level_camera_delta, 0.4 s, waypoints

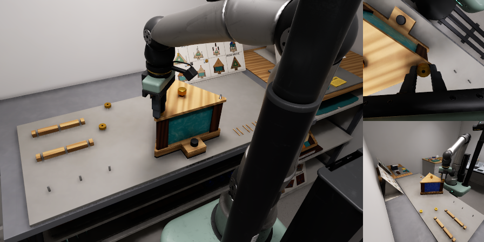R -36 468 619, 0 100 0, -35 0 -94, 25. Base. Camera 660, 4 63 77, 100 -6 0

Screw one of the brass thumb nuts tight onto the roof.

R500500500500500500514 B500500500
